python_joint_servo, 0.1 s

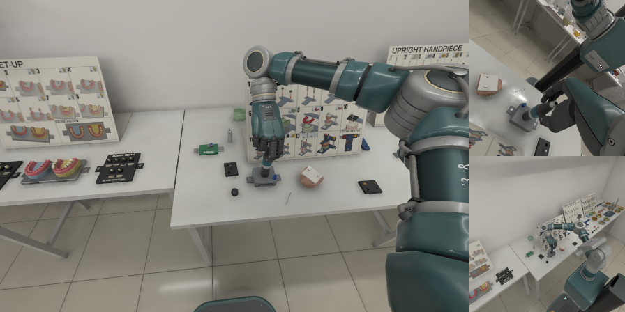R joints 101 34 -103 83 129 -113 -131, 468 -140 136, -5 0 -100, -100 -5 5, 21, tips 13 27 124, 24 64 125, 6 63 125, -10 42 56, -22 42 51. Torso joints 559. Base. Head -6 49. Camera 132 -9 518, 65 -6 -75, -10 -100 0
arm.servo_j([1.767, 0.596, -1.794, 1.449, 2.254, -1.964, -2.286])
arm.gripper.move(0.021)
arm.move_thumb(0.013, 0.027, 0.124)
arm.move_index(0.024, 0.064, 0.125)
arm.move_middle(0.006, 0.063, 0.125)
arm.move_ring(-0.010, 0.042, 0.056)
arm.move_little(-0.022, 0.042, 0.051)
torso.move(0.559)
base.move(0.000, 0.000, 0.000)
head.move(-0.098, 0.851)

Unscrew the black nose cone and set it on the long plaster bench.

arm.servo_j([1.778, 0.689, -1.809, 1.467, 2.359, -1.800, -2.010])
arm.gripper.move(0.025)
arm.move_thumb(0.013, 0.026, 0.124)
arm.move_index(0.024, 0.067, 0.125)
arm.move_middle(0.006, 0.067, 0.125)
arm.move_ring(-0.010, 0.041, 0.056)
arm.move_little(-0.021, 0.042, 0.051)
